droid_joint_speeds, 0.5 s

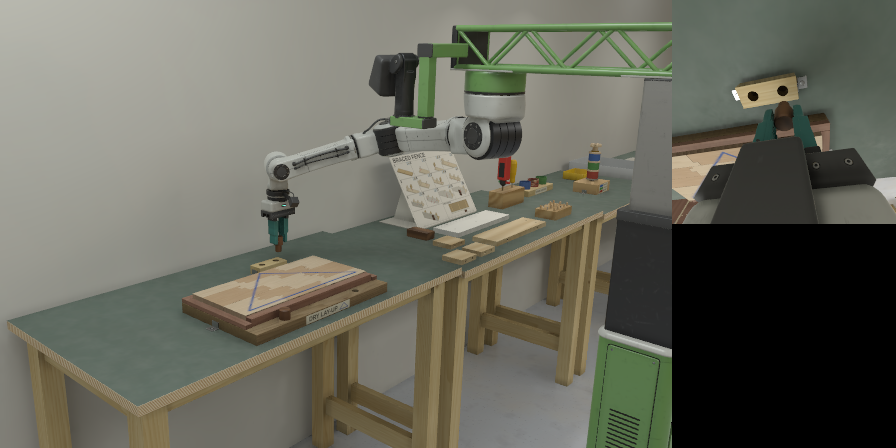R joints 16 84 -104 71 88 -74 54, 958 137 100, 1 0 -100, 3 -100 0, 27. Torso joints 504. Base. Camera -535 1408 677, 68 -69 -26, -71 -70 1

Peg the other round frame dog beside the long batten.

[0.42, 0.14, -0.14, 1.22, -0.22, 0.05, 0.82, 1.00, 0.000, 0.000, 0.000, 0.000]
